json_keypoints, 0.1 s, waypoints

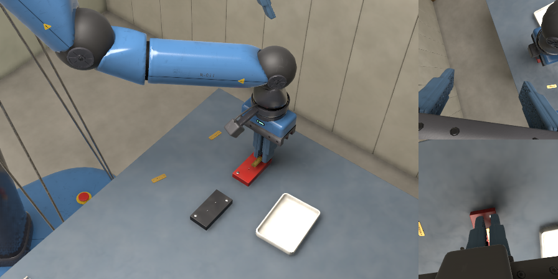R 570 -211 35, 0 0 -100, 74 -67 -1, 9. L 620 -72 303, 43 -27 -86, -88 -32 -34, 94. Camera 425 -960 931, 3 66 -75, 100 -4 0
{"right": {"points": [570.7, -211.3, 154.7, 559.3, -201.2, 34.8, 581.1, -220.7, 34.7]}, "left": {"points": [567.8, -40.1, 406.4, 569.2, -90.5, 283.5, 669.8, -53.5, 322.4]}}

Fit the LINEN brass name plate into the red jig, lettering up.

{"right": {"points": [562.8, -211.0, 150.7, 552.1, -201.5, 30.8, 572.4, -219.7, 30.7]}, "left": {"points": [568.4, -40.0, 406.3, 569.8, -90.4, 283.4, 670.4, -53.4, 322.3]}}
